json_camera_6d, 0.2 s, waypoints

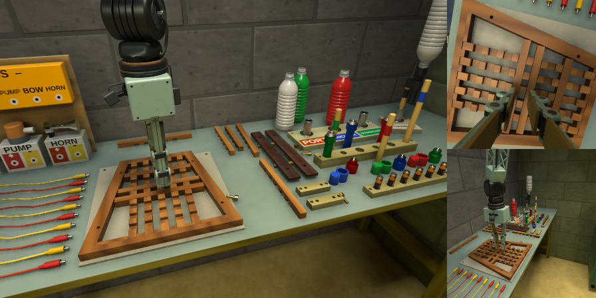R -147 58 632, 2 87 50, -36 -46 81, 26. Base. Camera 429, -2 -87 -50
{"arm": {"position": [-0.147, 0.058, 0.632], "rotation": [-0.933, 0.196, -0.302, -0.360, -0.462, 0.811], "gripper": 0.026}, "base": [0.000, 0.000, 0.000]}

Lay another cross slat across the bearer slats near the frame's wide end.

{"arm": {"position": [-0.116, 0.049, 0.630], "rotation": [-0.861, 0.269, -0.432, -0.509, -0.424, 0.750], "gripper": 0.026}, "base": [0.000, 0.000, 0.000]}
